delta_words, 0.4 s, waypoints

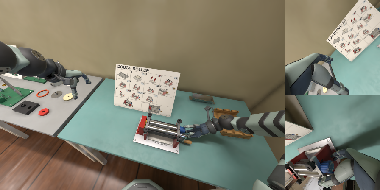R 223 538 259, -100 2 -3, 2 100 0, 66, tips 13 0 105, 20 78 106, 5 79 106, -8 34 54. L -262 307 337, 0 100 0, -16 0 -99, 81, tips 12 9 104, 20 -88 105, 5 -88 106, -8 -34 55. Base. Camera 1480, 0 71 70, 100 0 0

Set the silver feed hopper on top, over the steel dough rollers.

R right 5 tipaway 0 open 7t500497500i500503500m500503500r500500500 L right 0t500500501i500500500m500500500r500500500 B500500500
